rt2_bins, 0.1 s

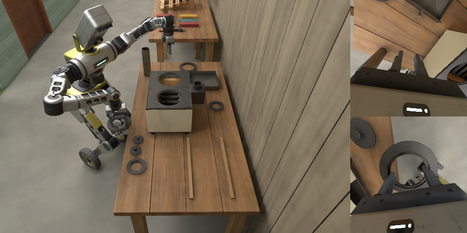R 357 -165 64, 0 0 -100, -71 -71 0, 71. L 330 398 257, 1 0 -100, 74 -68 1, 30. Base. Camera 1200 -850 1065, -40 61 -68, 84 55 -1

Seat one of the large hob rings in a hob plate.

0 128 128 128 128 128 128 82 128 128 128 128 128 128 186 131 128 128
